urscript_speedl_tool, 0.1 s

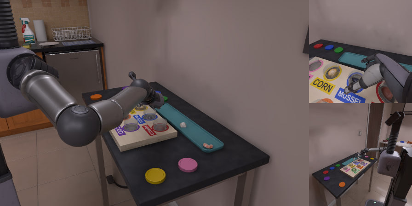R -22 390 893, -33 69 64, 92 9 37, 57, tips 12 -7 104, 12 87 104, 5 37 62, -8 34 55. Base. Camera 1336, -1 40 92, 100 2 0

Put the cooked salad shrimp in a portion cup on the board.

speedl(in_tool([0.000, 0.000, 0.000, 0.00, 0.00, 0.00]), a=5)
rq_move(63)
set_thumb([0.000, 0.000, 0.000])
set_index([0.000, 0.000, 0.000])
set_middle([0.000, 0.000, 0.000])
set_ring([0.000, 0.000, 0.000])
set_base([0.000, 0.000, 0.00])
